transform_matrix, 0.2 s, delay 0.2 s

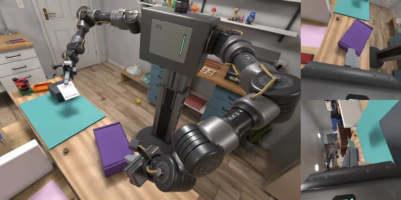R 478 -416 1035, 67 68 -30, -8 -33 -94, 0. L 623 153 1046, -13 -72 -68, -99 17 0, 0. Base. Camera 816 312 1510, -68 -37 -63, -54 83 9
right matrix: 0.740 -0.085 0.667 0.478 -0.652 -0.334 0.681 -0.416 0.165 -0.939 -0.302 1.035; gripper: 0.000
left matrix: -0.110 -0.986 -0.125 0.623 -0.669 0.167 -0.724 0.153 0.735 0.005 -0.678 1.046; gripper: 0.000
base: 0.000 0.000 0.000

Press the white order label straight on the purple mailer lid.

right matrix: 0.694 -0.133 0.708 0.496 -0.689 -0.406 0.600 -0.309 0.208 -0.904 -0.373 1.036
left matrix: -0.110 -0.986 -0.125 0.623 -0.669 0.166 -0.724 0.153 0.735 0.004 -0.678 1.046
